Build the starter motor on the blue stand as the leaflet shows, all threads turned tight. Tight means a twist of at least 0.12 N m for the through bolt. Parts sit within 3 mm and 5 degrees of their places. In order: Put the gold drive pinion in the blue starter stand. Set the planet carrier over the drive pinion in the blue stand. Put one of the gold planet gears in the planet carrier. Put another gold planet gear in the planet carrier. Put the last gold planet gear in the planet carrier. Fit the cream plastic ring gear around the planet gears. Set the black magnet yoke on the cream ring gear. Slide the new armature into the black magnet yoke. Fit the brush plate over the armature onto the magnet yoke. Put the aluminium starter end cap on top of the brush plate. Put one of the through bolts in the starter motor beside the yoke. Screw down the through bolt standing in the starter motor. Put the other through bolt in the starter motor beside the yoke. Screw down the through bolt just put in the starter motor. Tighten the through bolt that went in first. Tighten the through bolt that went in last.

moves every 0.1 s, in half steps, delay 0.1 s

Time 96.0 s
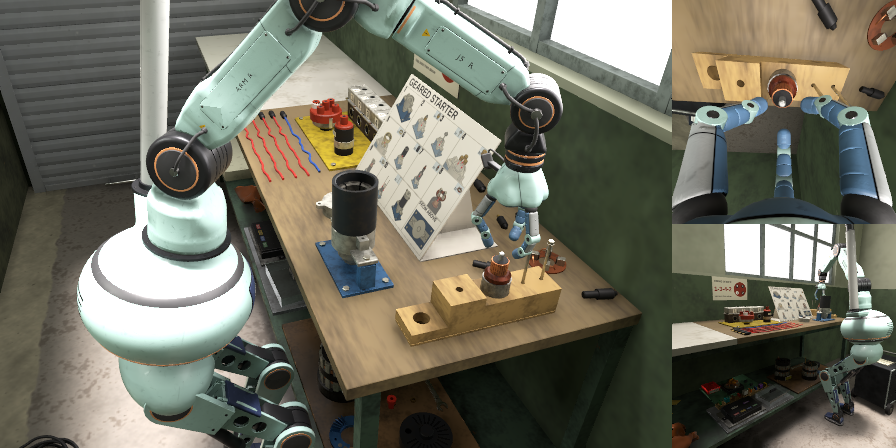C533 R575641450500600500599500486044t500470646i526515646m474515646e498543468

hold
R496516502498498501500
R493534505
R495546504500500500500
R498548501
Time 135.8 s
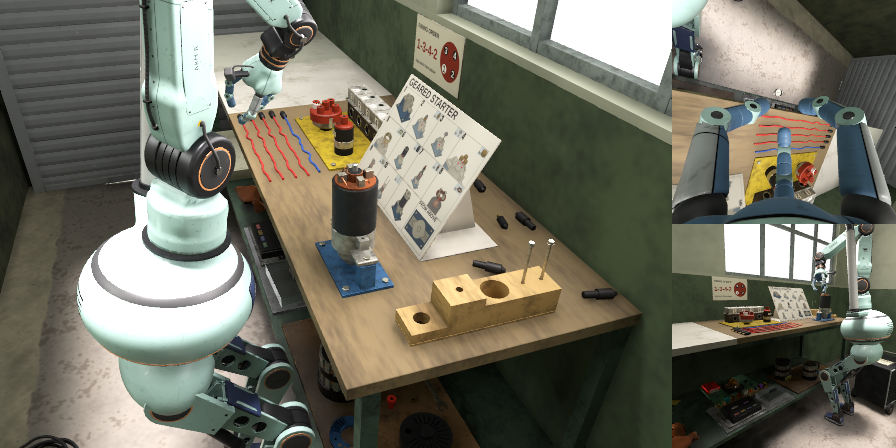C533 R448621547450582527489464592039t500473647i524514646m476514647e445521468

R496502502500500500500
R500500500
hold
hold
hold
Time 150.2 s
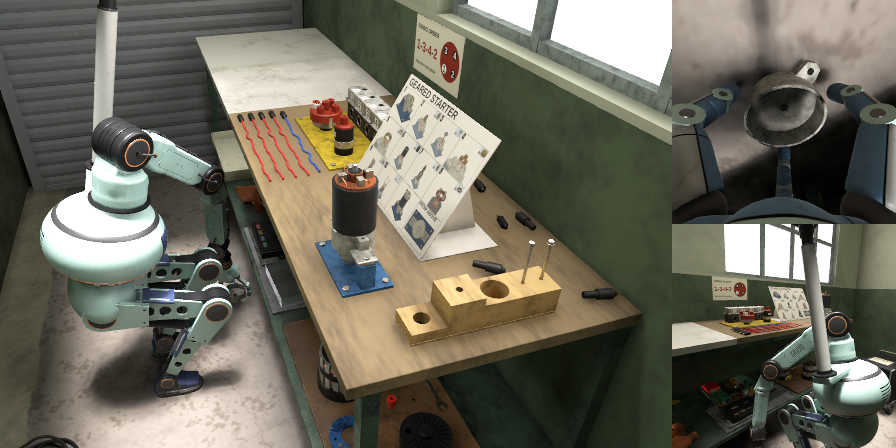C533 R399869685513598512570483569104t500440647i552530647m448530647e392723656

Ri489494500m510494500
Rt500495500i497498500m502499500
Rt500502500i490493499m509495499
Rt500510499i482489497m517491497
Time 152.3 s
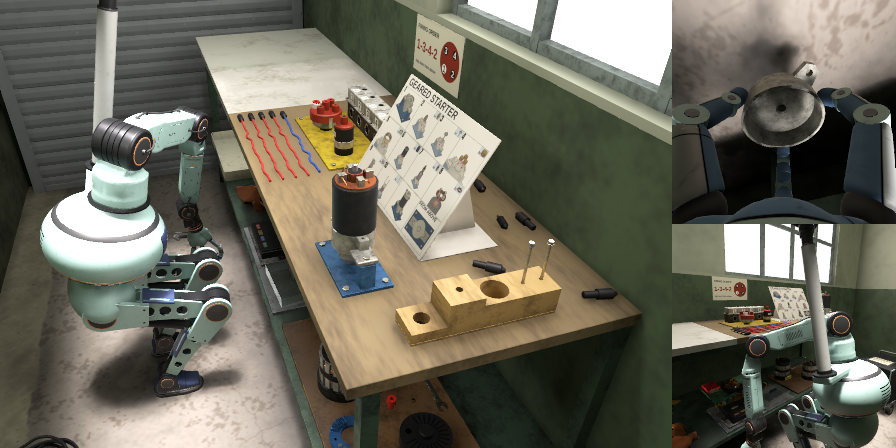C533 R373834695515598511553482583084t500448647i543524646m457523646e380687680

R473400518498502520500
R480396515497506523500
R487396514496508526500
R490394513498508527500
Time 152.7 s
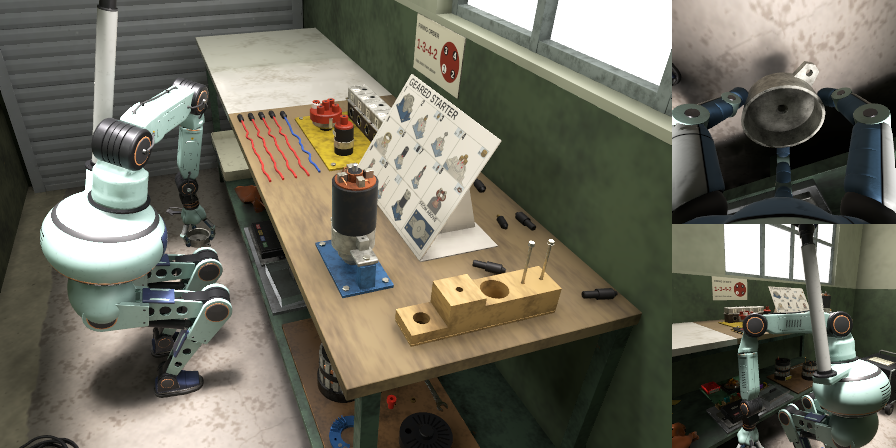C533 R366808699499600510557493582084t500448647i543524646m457523646e381664683

R496396511500508524500
R499396509499508522500
R501394506501508522500
R500394504502508519500m519492497
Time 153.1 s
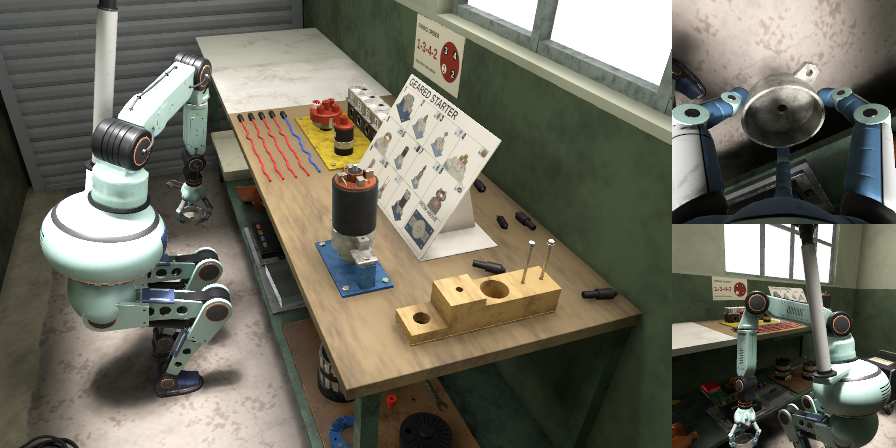C533 R364788701484598510561502579084t500448647i543524646m457523646e387642678

R502394504503506516500
R502392504504504515500
R503396501507502512500
R503392501508502509500
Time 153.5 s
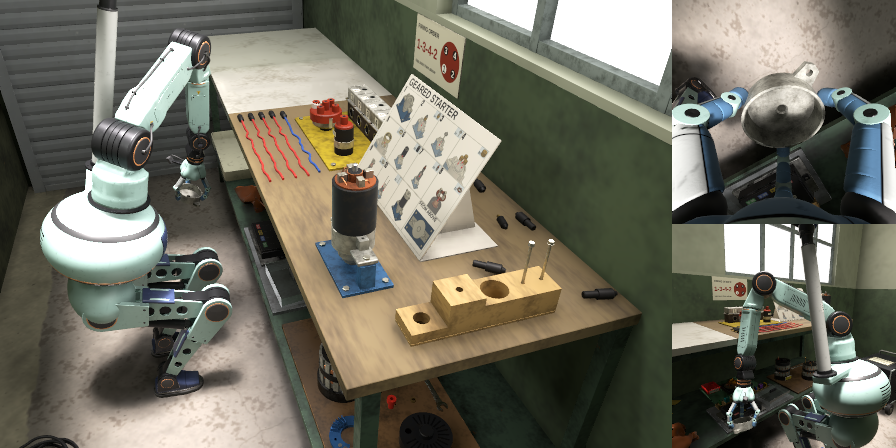C533 R364761702471595514564508576084t500448647i543524646m457523646e391622669

R502392499508502508500
R502394499509502507500
R504392498511502506500
R507396495511500504500
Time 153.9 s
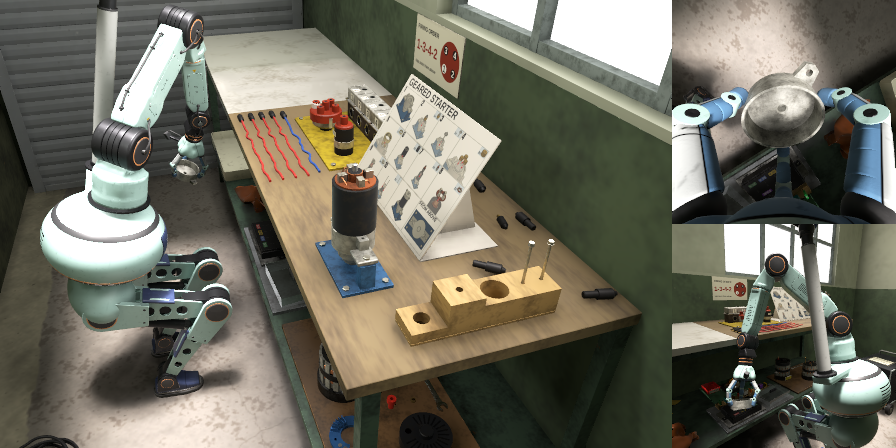C533 R364737702467592522565505576084t500448647i543524646m457523646e391603655

R508396494512500503500
R508396494514502503500
R510404493514502503500
R510420493512500502500
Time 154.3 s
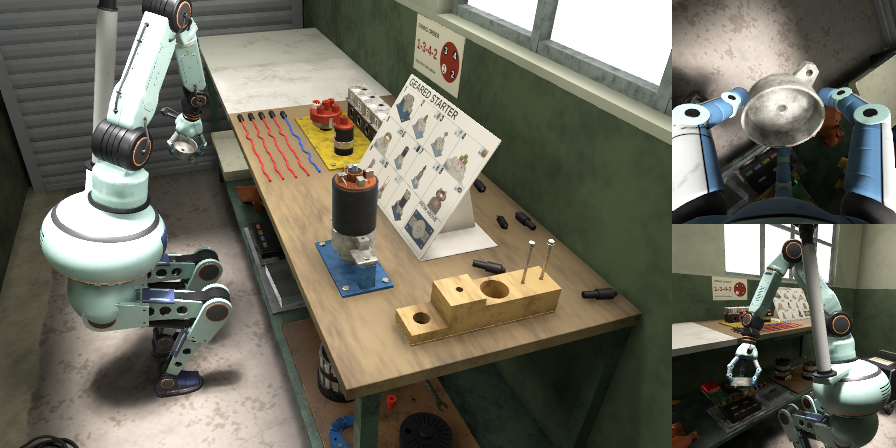C533 R366714701465588531566499575084t500448647i543524646m457523646e388587637

R509436496510500502500
R507456497507502501500
R506474498504502500500m520493497
R504484498
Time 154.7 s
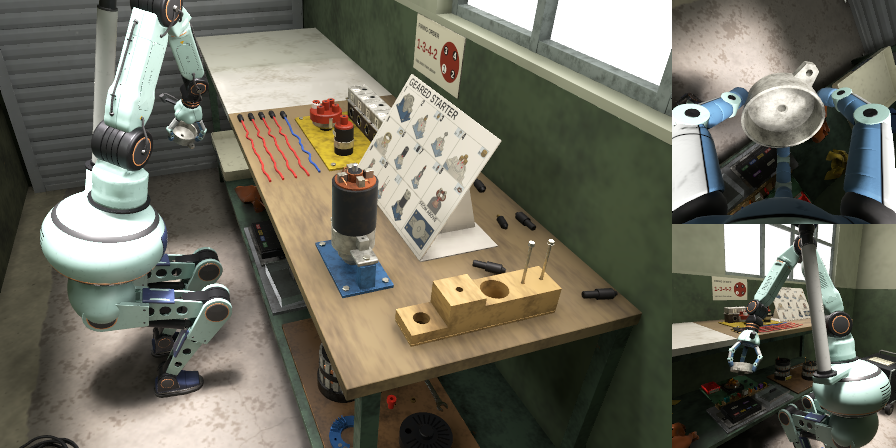C533 R368702700465586538566495575084t500448647i543524646m457524646e386580624

hold
hold
hold
R500496500
R500490500e499492498
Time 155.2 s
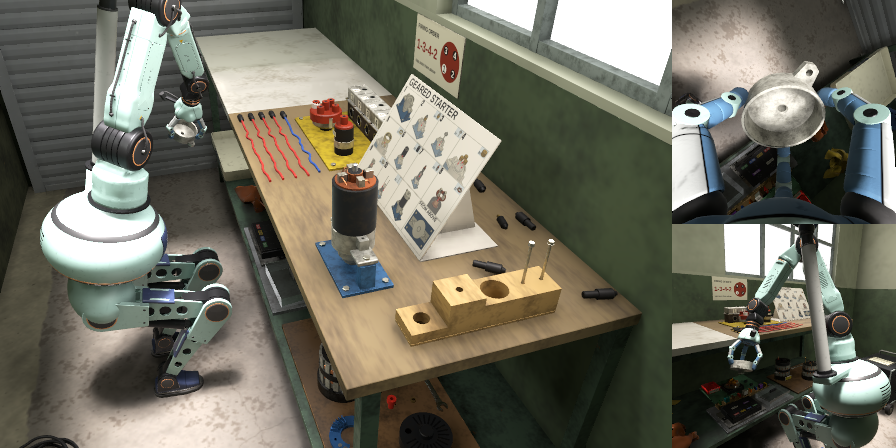C533 R368700700465586538566494575084t500448647i543524646m458524646e386579622

R498478501e497482497
R498468501e495470498
R500458500e491462495
R500448500e487456490
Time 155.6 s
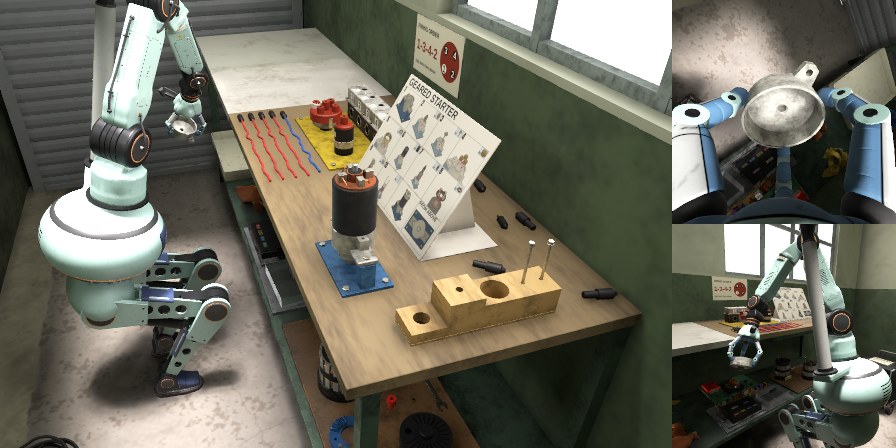C533 R368696700465586538567494574084t500448647i543524646m458524646e385576621

R499448498502500499500e488454492
R499452498e488454498
R500458500t500511499i479491497e491456504
R501458502e492456506
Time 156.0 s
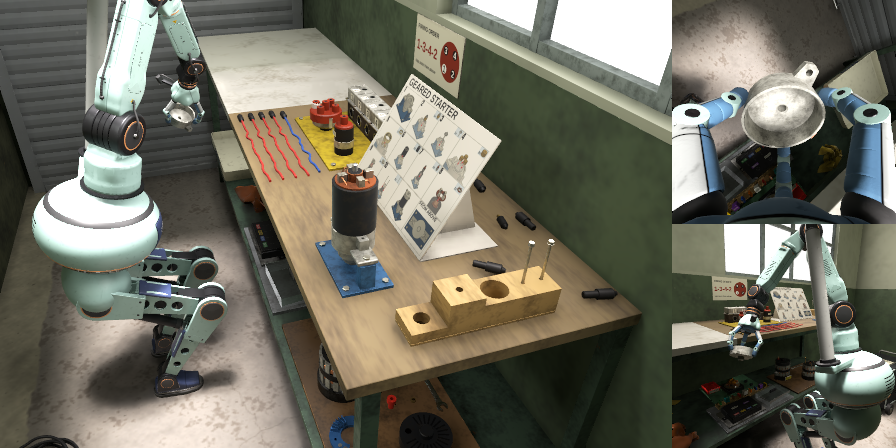C533 R368685700465585539566493574084t500448647i543524646m458524646e382566620

R500458500e492456506
R502458499e493456505
R502458499e493456505
R503456501e493456503
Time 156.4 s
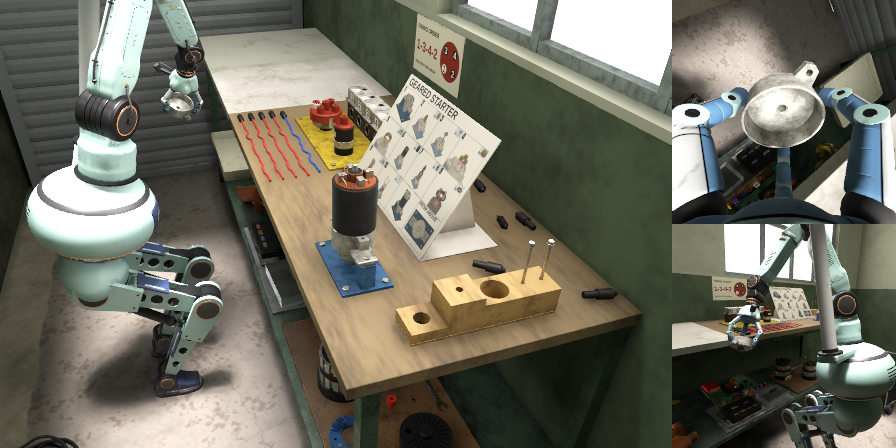C533 R368675700465585539566493574084t500448647i543524646m457524646e380556621

R501456502e494458502
R500458500e494458502
R500460500e495460504
R502460499e497460503
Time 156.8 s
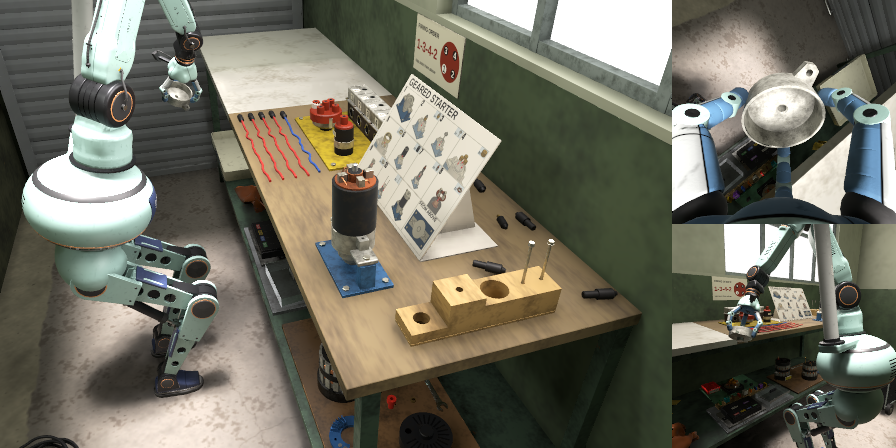C533 R368666700465585539566493575084t500448647i543524646m457524646e379546621

R502460499e496460502
R500458500e496460502
R500458500e498460501
R500462500e499462503
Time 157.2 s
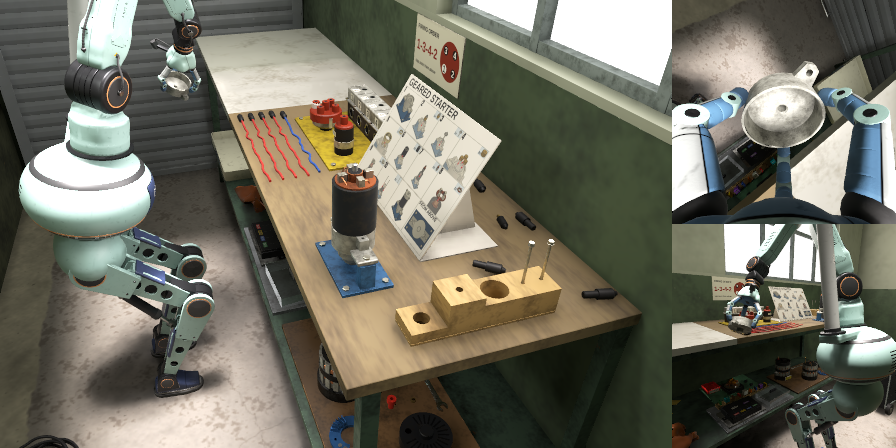C533 R368657700465585539566493574084t500448647i543524646m457524646e378537622

R500472500e502466510
R499484498e501478508
R499494498
hold
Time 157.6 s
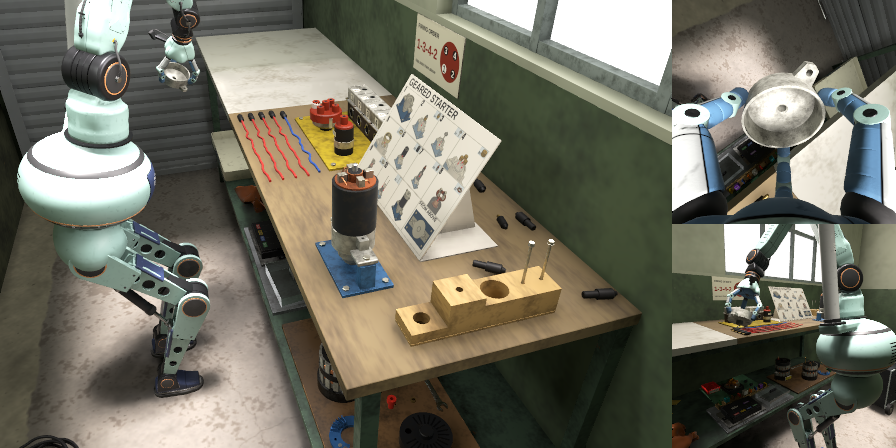C533 R368651700465585539566493574084t500448647i543524646m457524646e378530623

hold
hold
hold
R523494488498510505500
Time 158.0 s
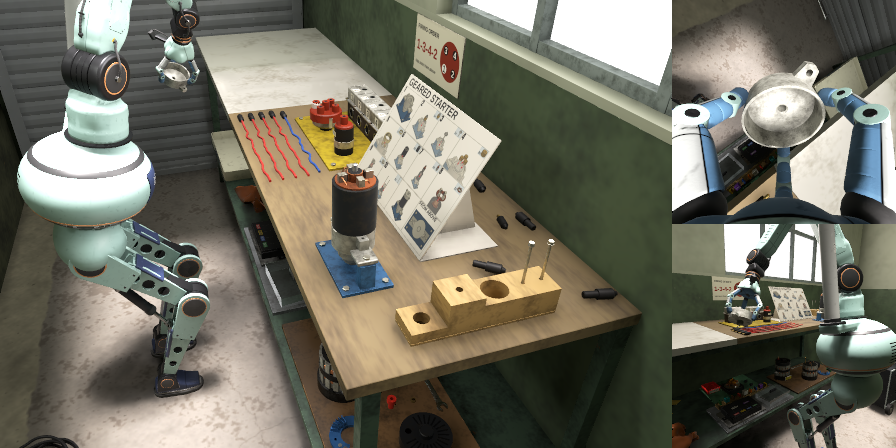C533 R368651700465585539566493574084t500448647i543524646m457524646e378530623

R548490475496520511500
R570486461494532516500
R587484449491542519500
R596486444491548524500
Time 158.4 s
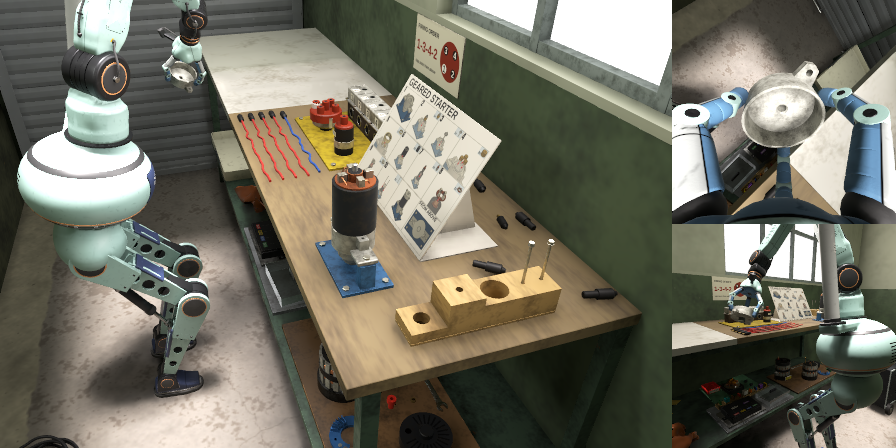C533 R377649695465584541577501564084t500448647i543524646m457524646e380529619

R600488439490550526500
R601492437492552527500
R603494436493552529500
R605496435495552528500
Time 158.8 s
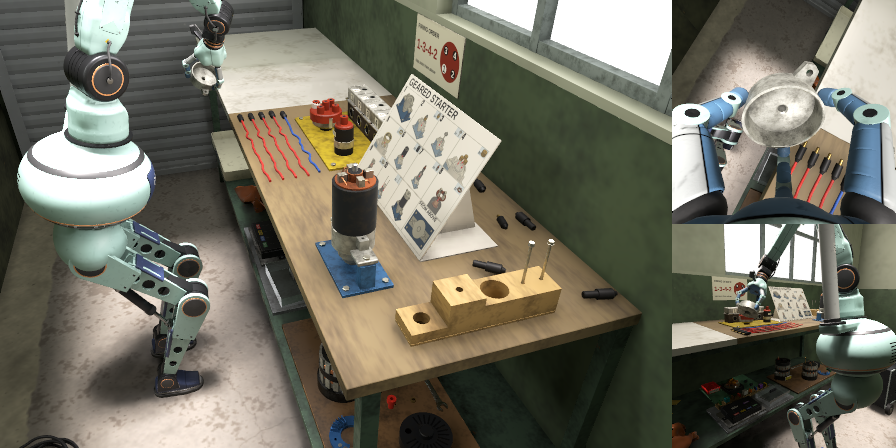C533 R399646683465580549593521531084t500448647i543524646m457524646e385529611

R603496436497552529500
R598500434497550529500
R598500430499548529500
R598502425504546529500
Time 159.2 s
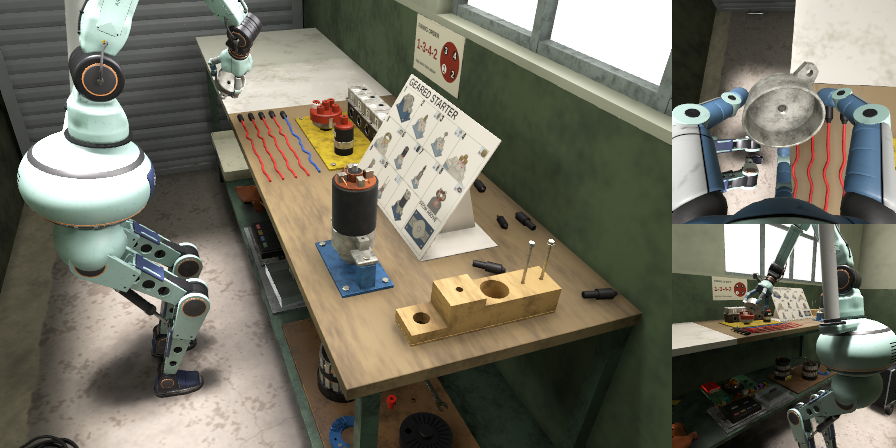C533 R421645669469573560590543494084t500448647i543525646m457524646e393531607

R596504424506544528500
R589506423507542525500
R587506419508540525500
R583506414508538523500
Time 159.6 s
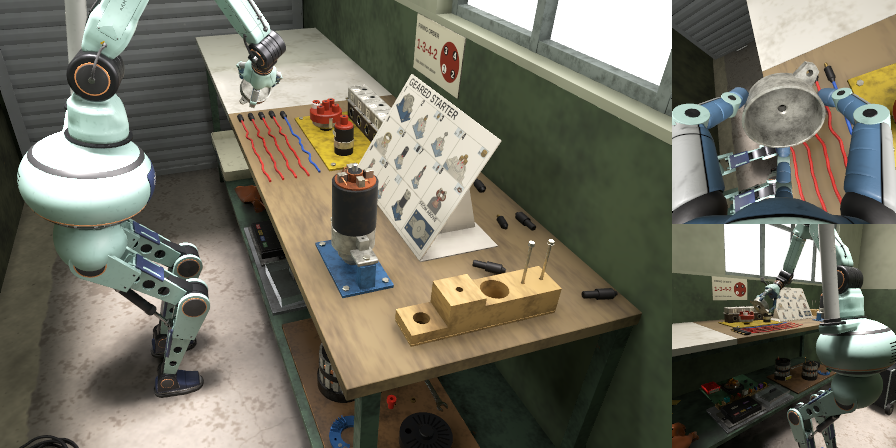C533 R443646652476565573572562469084t500448647i543525647m457524646e405537600

R579508410509538522500
R572510408511536521500
R567510404514534522500
R564512401515534520500
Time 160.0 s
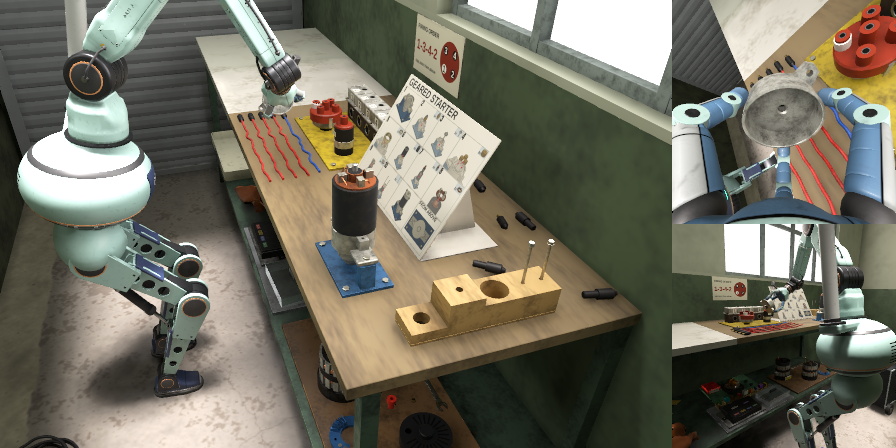C533 R460647633488555582549576457084t500448647i543525647m457524646e416544590

R558512397516532517500
R551514395516530517500
R546516389518530516500
R539518388520530515500
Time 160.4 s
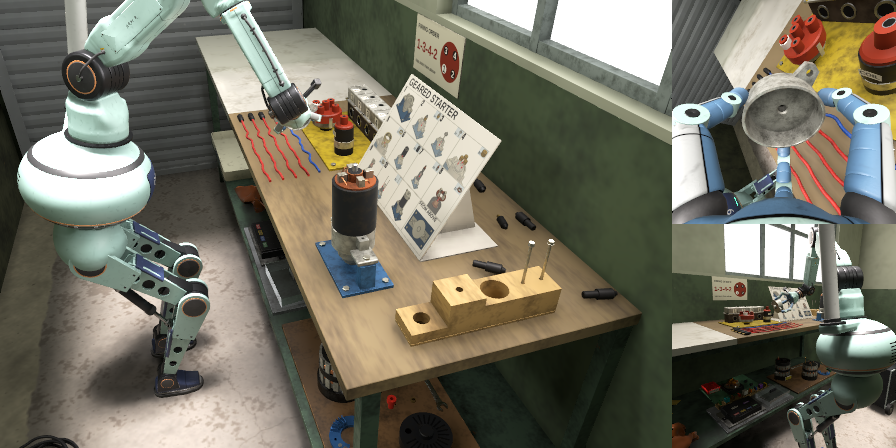C533 R474649610501544590526587457084t500448647i543525647m457524646e424554575

R531520389519528514500
R525524385519528514500
R516528386518526512500
R509534385520524511500
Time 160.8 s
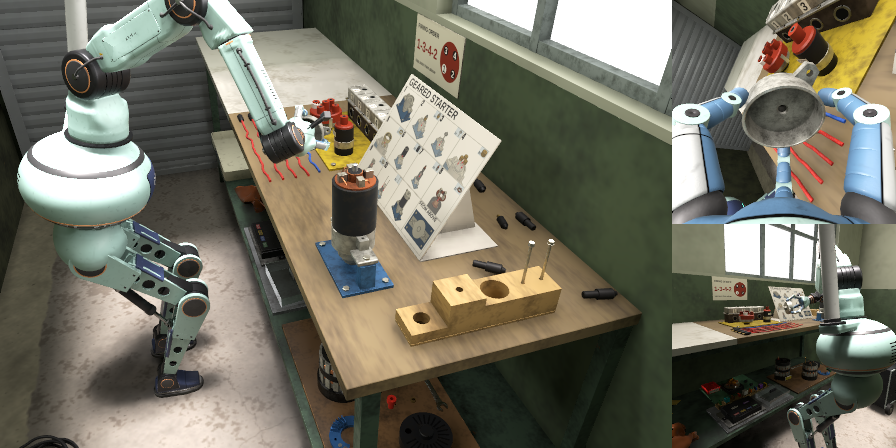C533 R482653585516531594508594467084t500448647i543525647m458524646e427567558

R504538392519522509500
R497544408518520507500
R494548424515516504500i479491496
R494540455508510503500
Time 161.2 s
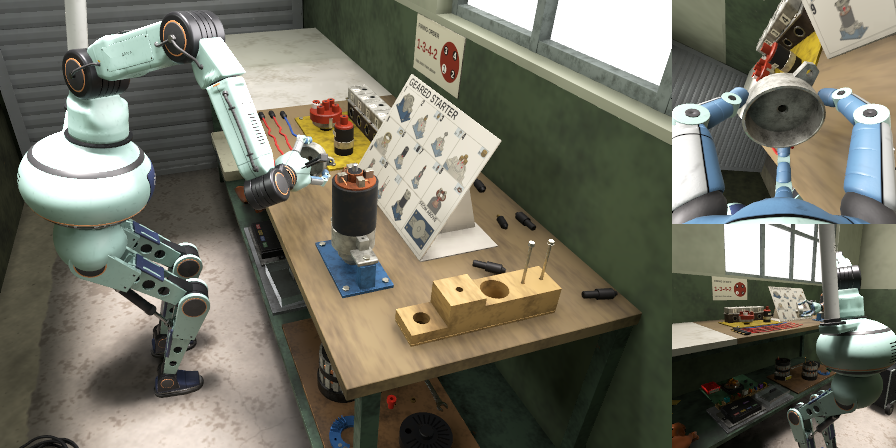C533 R483660563529521593497598479084t500448647i543525647m458524646e427582542

R496530480
R498518494500502500500
R499510498
hold
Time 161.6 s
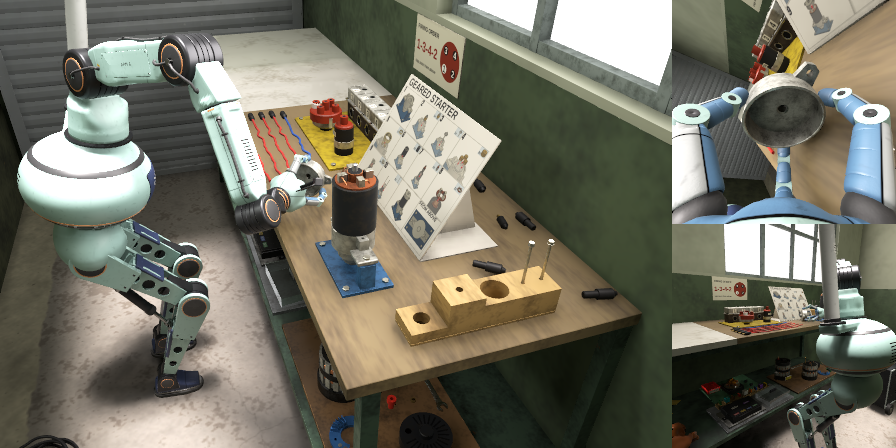C533 R482668555534516593494599485084t500448647i543525646m457524646e426590536

hold
hold
R501502502
R501506502
R500508500
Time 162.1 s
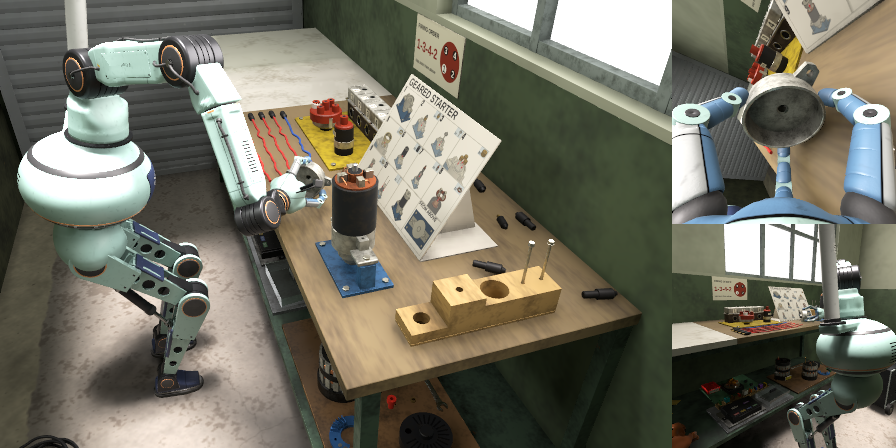C533 R482669555534516593494599485084t500448647i543525646m457524646e426590536

R500508500
R500508500
R500506500
R500504500
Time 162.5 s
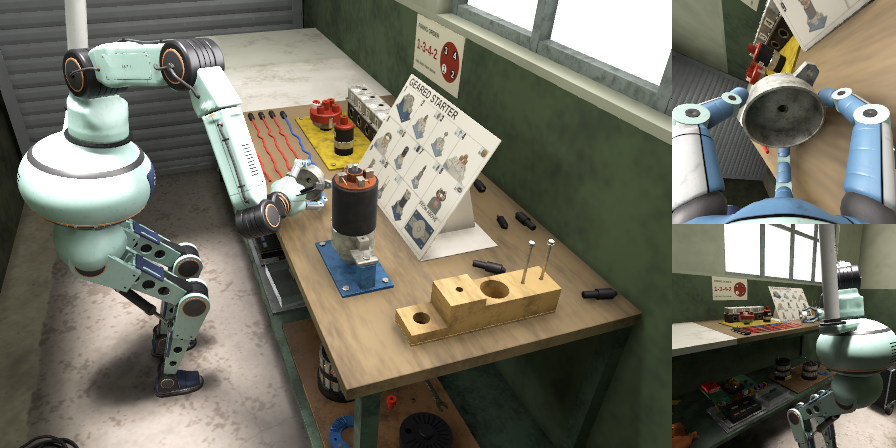C533 R482671555534516593494599485084t500448647i543525646m457524646e426592536

R500504500
hold
R500500500
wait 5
Ri480492496m519493497
Rt500505500i490496499m509496499
Rt500499500i501500500m499500500
Rt500497500i502501500m498501500
Rt500496500i503502500m497502500
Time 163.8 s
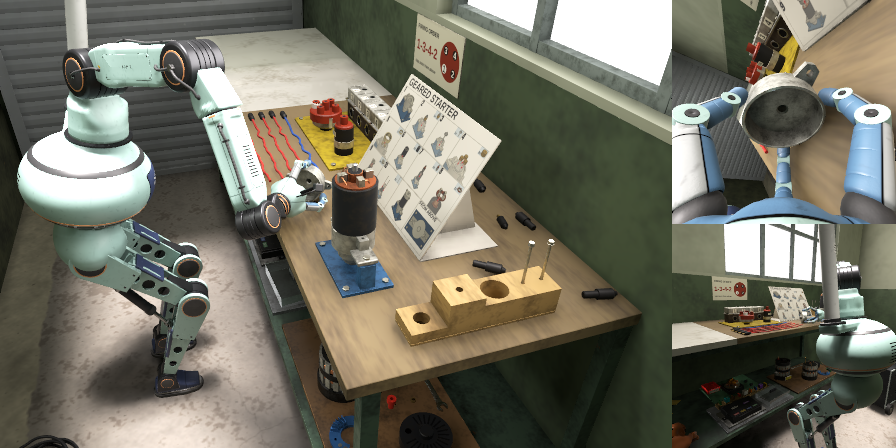C533 R482672555534516593494599485087t500447647i545525646m456524647e427593536

Rt500493500i507504500m492505500
Rt500495500m493505500
Ri504503500m495503500
Ri501501500m499501500
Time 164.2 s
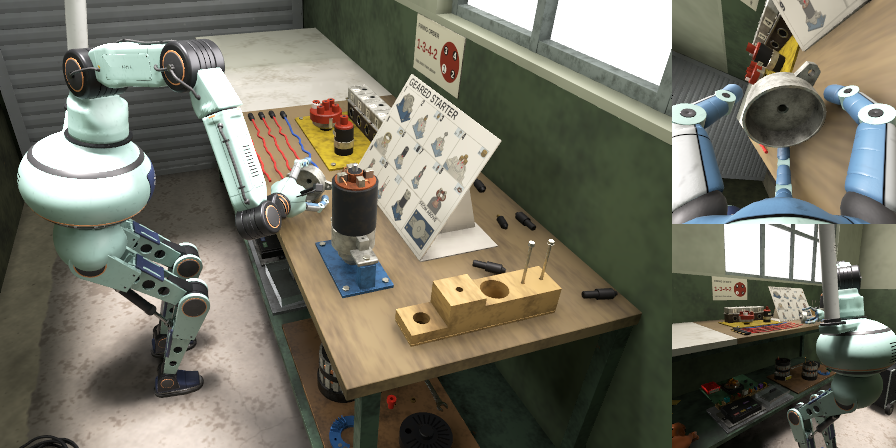C533 R482672555534516593494599485101t500441647i551529647m449529647e427593536

hold
hold
hold
R494498485
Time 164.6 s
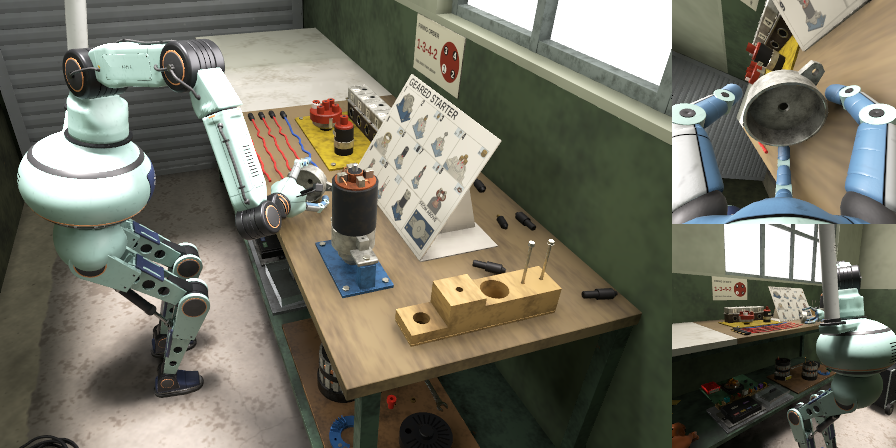C533 R482672555534516593494599485102t500441647i551529647m449529647e427593536

R489492470498500501500t500501500
R485484461493500503500
R484476459485500506500
R488464466473500509500
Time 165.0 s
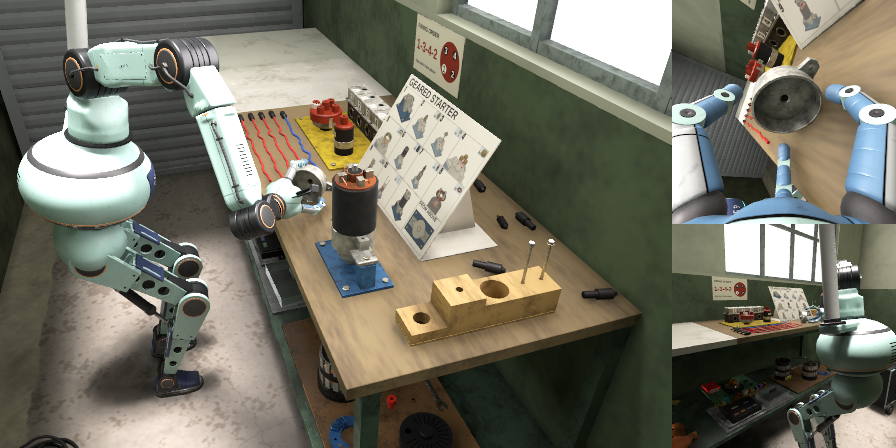C533 R480669548534520592492598481102t500441647i551529647m449529647e424591534

R493456479462500514500t500506500i495497500m505497500
R498452490455500517500t500512500i490494500m510494500
R501452497451498519500i490494500m510494500
R506456508451498519500t500507500i490494500m510494500
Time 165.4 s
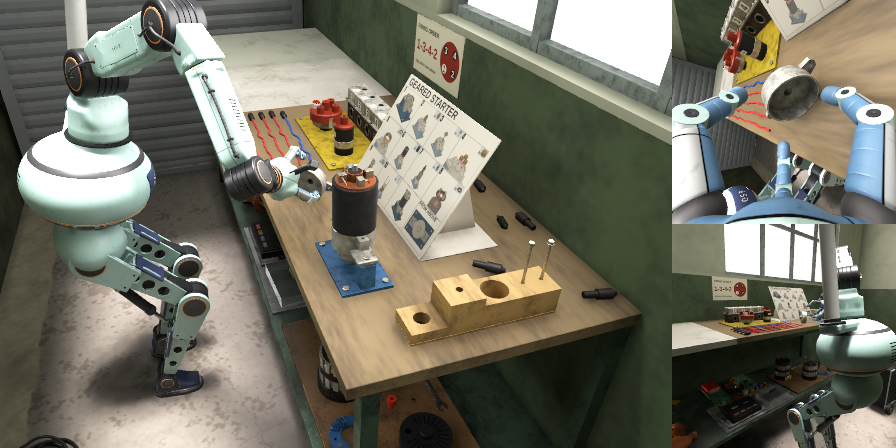C533 R478661544531549582482587454087t500449647i545526647m455526647e420573538

R509458516450500519500t500504500i490494500m511494500
R511462526448500520500t500511500i490494500m511494500
R514468533448498520500t500511500i490494500m511494500
R517476539448500520500t500512500i491495500m506497500
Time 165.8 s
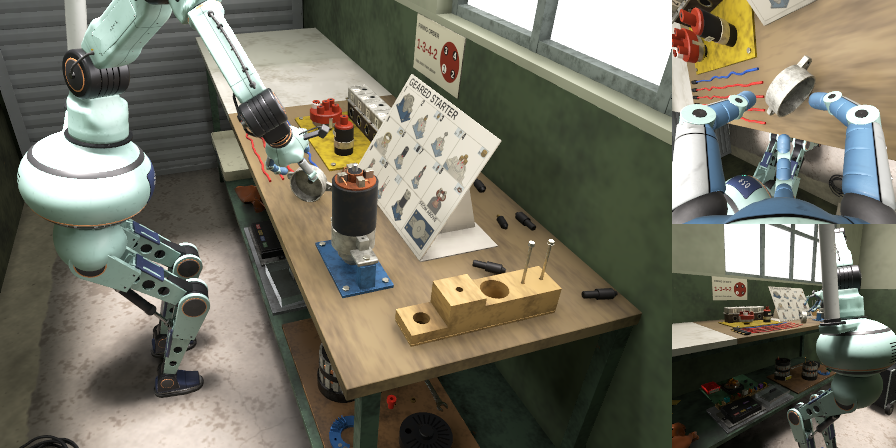C533 R480653547521580557471561426063t500459647i534519647m467519647e415554555

R518480542450500519500t500505500i495498500m505497500
R519486544451500519500t500505500i497498500m503498500
R520494546451500519500t500503499i496498499m504497499
R519502544453500518500t500508498i490494497m510494497
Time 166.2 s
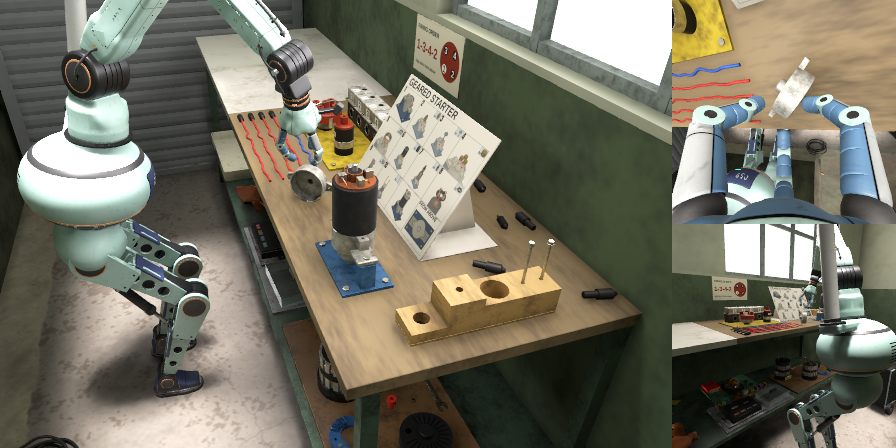C533 R483650555507597523465524410047t500468647i527516647m473515647e413544572

R518506542455500517500t500503499i496498499m504498499
R516512543455500517500t500500501i502501501m498501501
R517520545453500518500
R517528545453500518500
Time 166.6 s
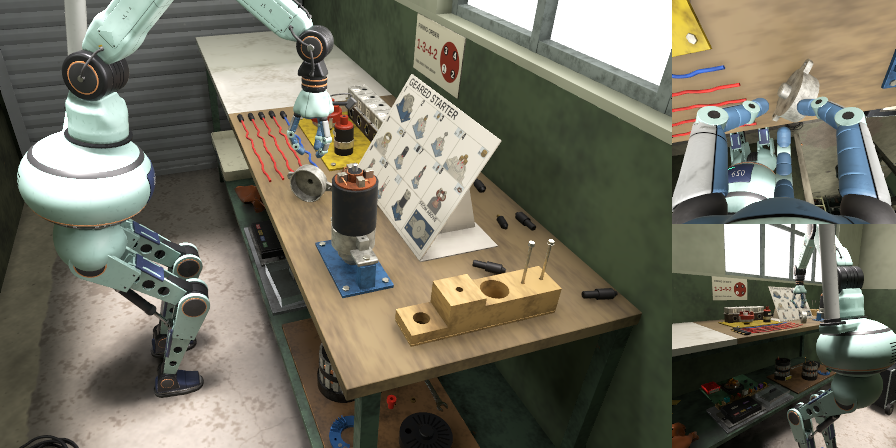C533 R487652564494599489464488407039t500471646i523514646m476513646e416545584

R516532543451500517500
R515534535454500515500
R511534526461500515500
R504534515468500512500
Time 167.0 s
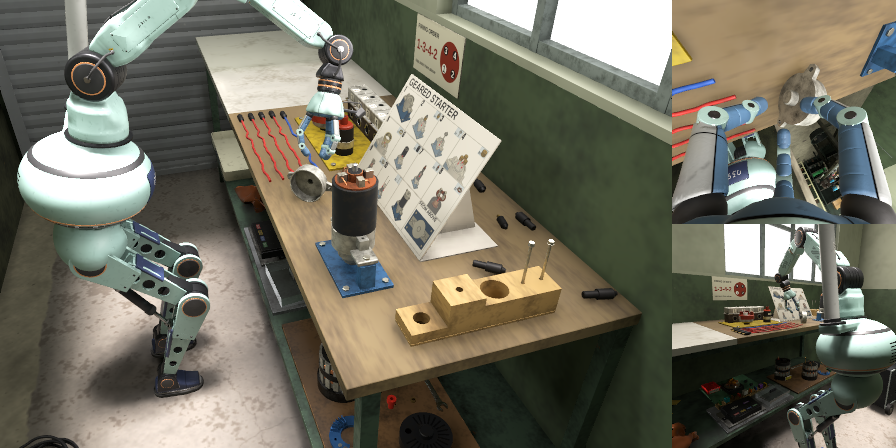C533 R490659571482588456468453418043t500470647i526515647m474515647e426556595

R501530506475500508500
R497524499483500505500
R498516496489498505500
R498510496
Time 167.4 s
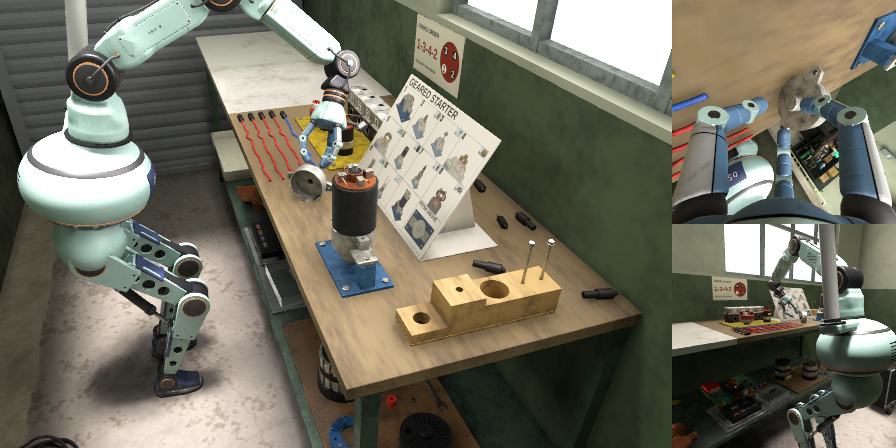C533 R490664572477579443471438427043t500470647i526515647m474515647e433566601

R498506496498500501500
hold
hold
hold
R495510489
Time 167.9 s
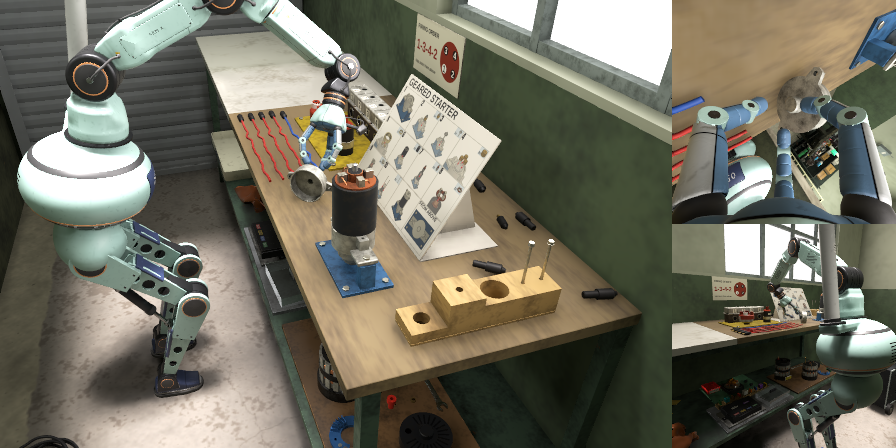C533 R490665571477577440472436428043t500470647i526515647m474515647e434568602

R491520480
R489524474
R489526474t500507500i495497500m506497500
R491524478t500513500i490494500m511494500
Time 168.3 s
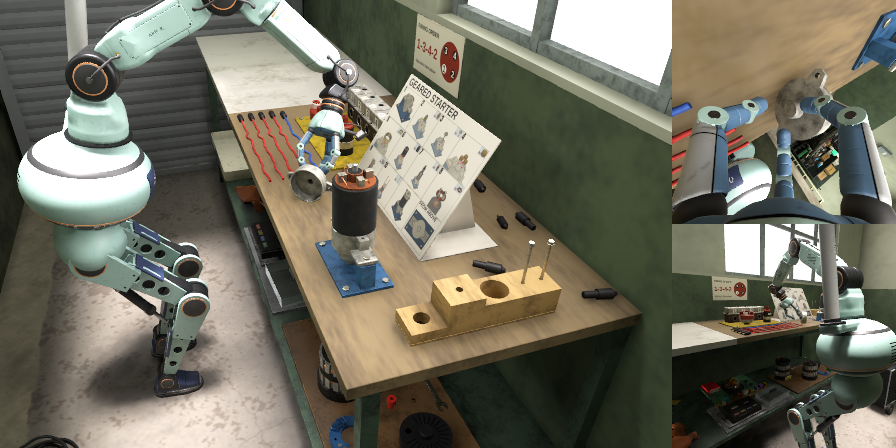C533 R488669568476577441472436428043t500470647i526515647m474515647e434568600

R492518482t500512500i489494500m511494500
R495510489t500503499i496498499m504498499
Rt500502497i494497496m506497496
Rt500502497i492496495m507497495
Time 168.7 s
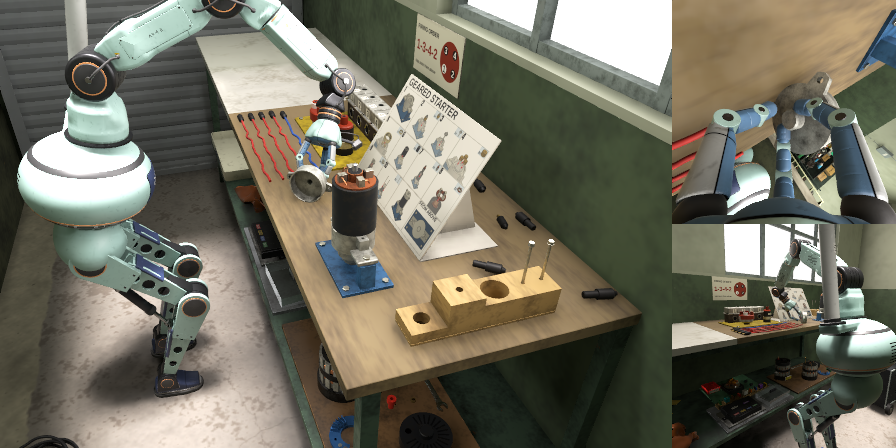C533 R486673564477577440472436428025t500482647i519510648m481510648e435569598

Rt500503498
hold
hold
hold
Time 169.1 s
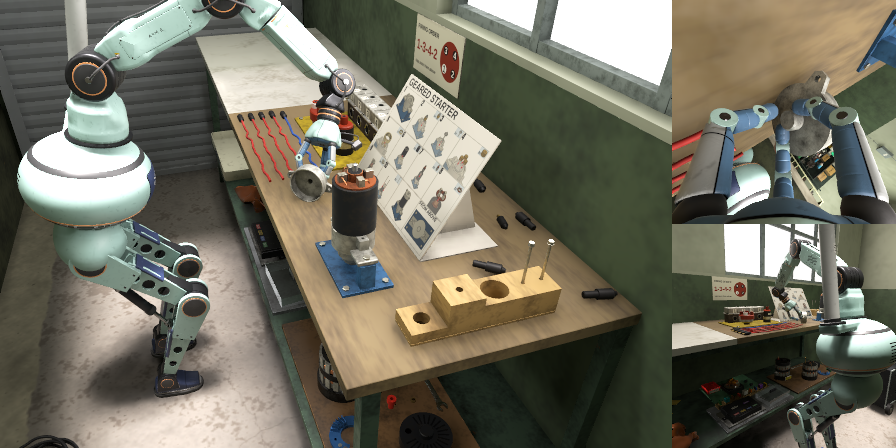C533 R486673564477577440472436428022t500484644i519508645m482508645e435569598

hold
hold
hold
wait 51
R500500500502500499500
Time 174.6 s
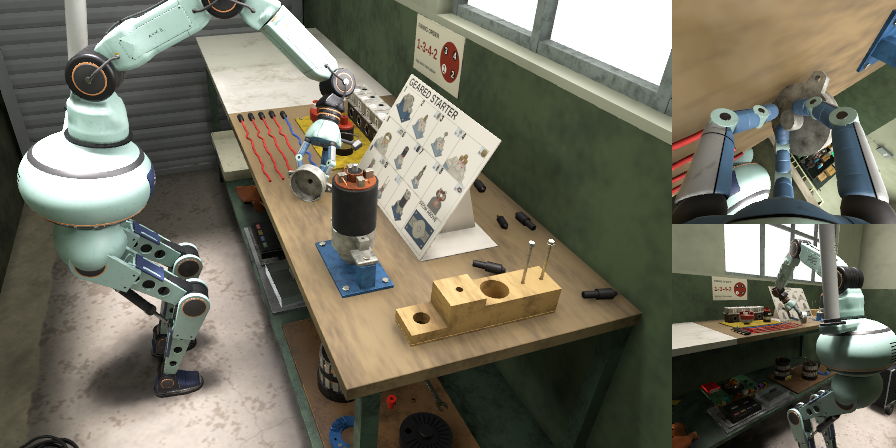C533 R486673564477577440472436428022t500484644i519508645m482508645e435569598

R498492494515500494500
R496484485528500488500
R492478475541500484500
R488476472549500481500
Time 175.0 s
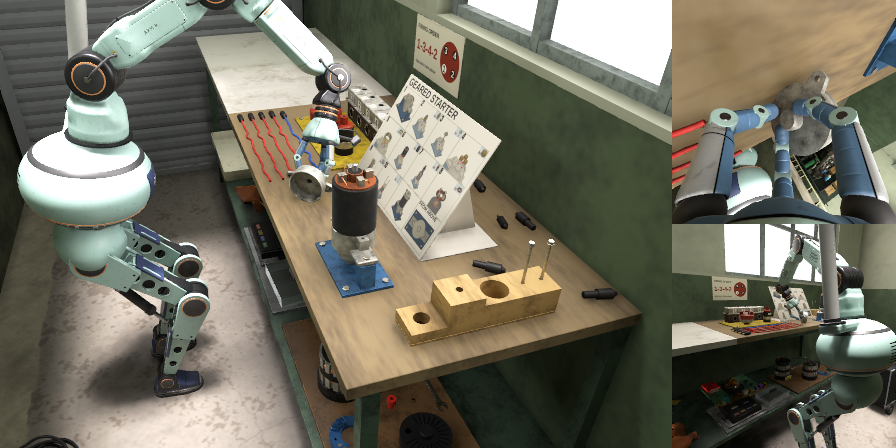C533 R486671562481586452469449420022t500484644i519508645m482508645e432564595

R487478471552502480500
R487482469552502480500
R488486468549500481500
R488490468545500483500m507499498
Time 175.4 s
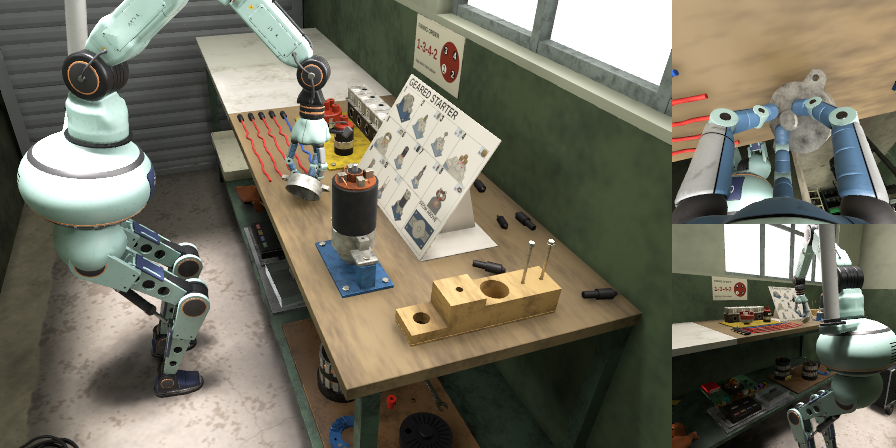C533 R483667557495599489463488408022t500484644i519508645m482508645e422552583

R489494470545500483500
R489496470545500483500
R487502469549500481500i493499498
R486506467552500480500
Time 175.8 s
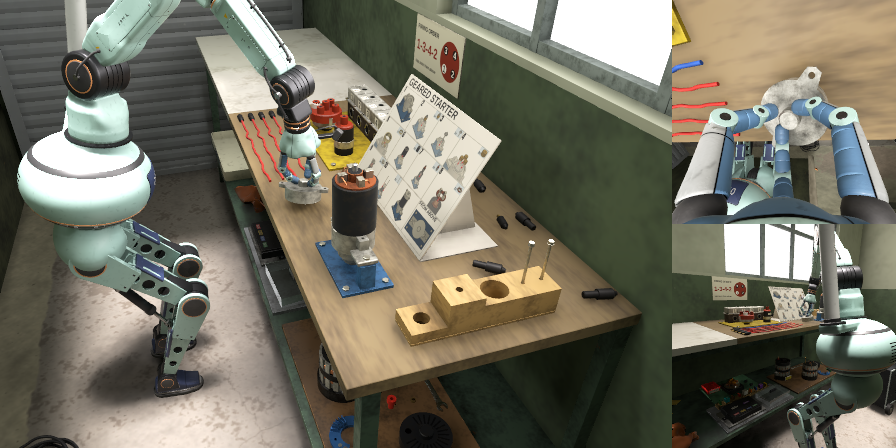C533 R481666551509597522464524410022t500484644i519508645m481508645e418550571

R486510467554500479500
R488512468554500479500
R491514473547500482500
R491514478539500483500
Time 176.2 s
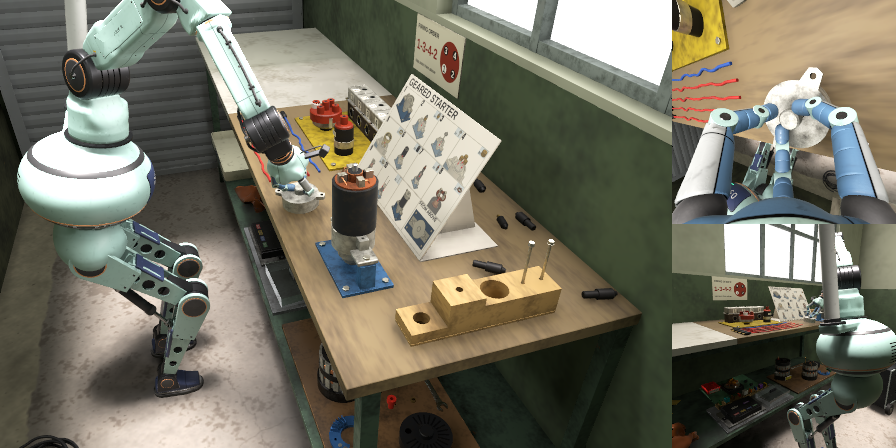C533 R479668545523578558471562427022t500484644i519508646m482508645e419558554

R494512485528500488500
R495508489518500492500
R498506494511500495500
R497504497507500497500
